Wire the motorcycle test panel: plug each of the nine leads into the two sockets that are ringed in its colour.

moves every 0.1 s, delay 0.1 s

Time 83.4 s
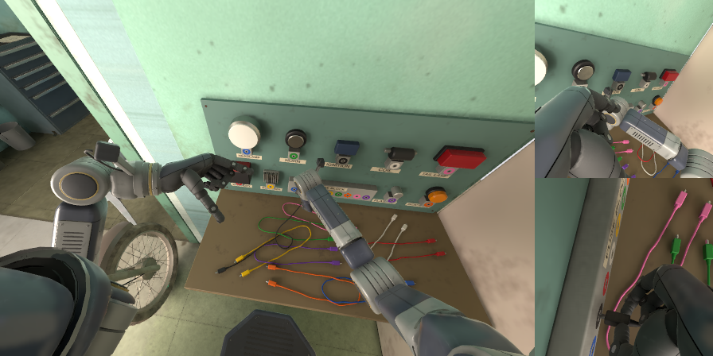C550 R536667366463575555579557475002t517534607i519557609m507545563r490543555l478541550e563622274 L484578306582547467458509410072t515512623i516395624m506456574r490460566l479461560e402616258

Rt505528480i507472475
R502499501t505529479i508471473
R502498503499501500500
R502498505499502501500
R503498509499502501500
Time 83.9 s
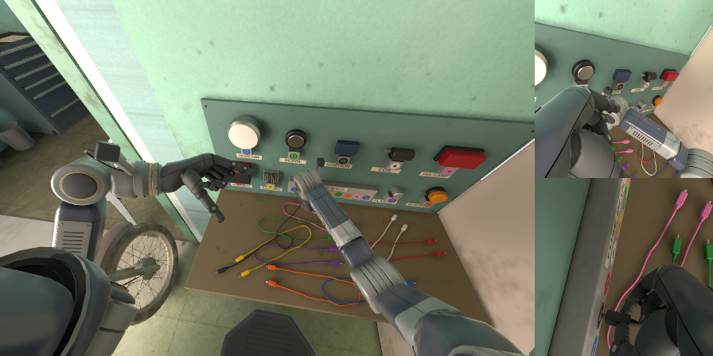C550 R536666366464575555579556474002t517534607i518558609m507545563r490543555l478541550e563622275 L484578306582547467458509410072t515512623i516395624m506456574r490460566l479461560e402616258

R504498512499502500500
R504498512
R503498510
hold
hold
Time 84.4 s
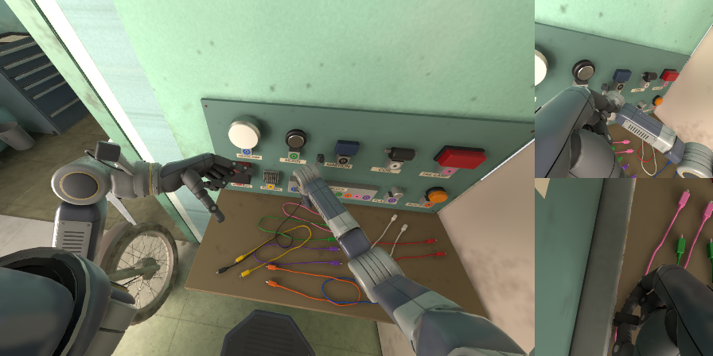C550 R536666370465577554578556471001t515535606i518558610m507545563r490543555l478541550e562619279 L484578307582547467458509410072t515512623i516395624m506456574r490460566l479461560e402616258

R502498501
R502498499
hold
hold
hold
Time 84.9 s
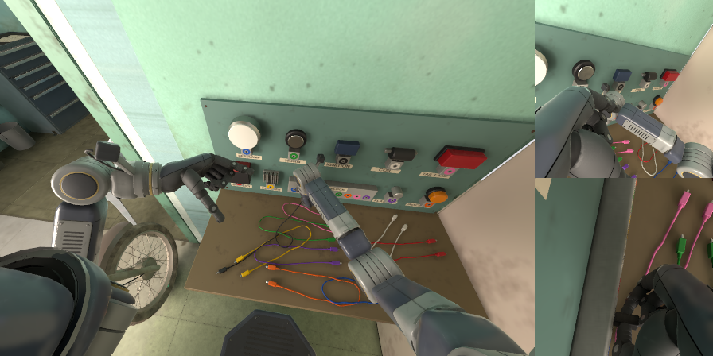C550 R536666370465576554578556471001t515535606i518558610m507545563r490543555l478541550e562619278 L484578306582547467458509410072t515512623i516395624m506456574r490460566l479461560e402616257

Rt506522486i506475480 L501505499501503500500t500496501i500504501
R502499499t502508496i502490495 L502512500502507500500t500488501i500511501
R502499497t500499500i500501500 L503521502504513501500t500489501i500512501
R502498495t500498500i500503500 L504530504506518501500t500488499i499514495
R503497489t500496500i499504500 L504539504507522501500t500490494i500513488
